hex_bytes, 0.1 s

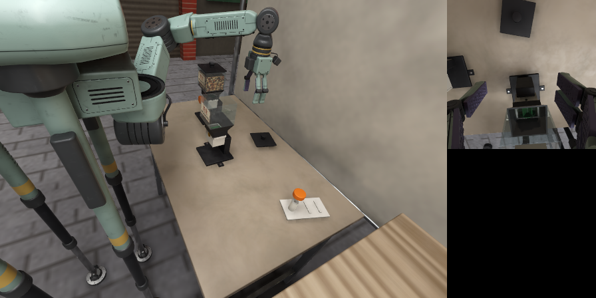R 146 344 740, -1 100 -1, 36 -1 -93, 95. Base. Camera 608, 7 65 76, 99 -10 0

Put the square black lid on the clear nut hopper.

9087D888F8047FE83F80C800800800
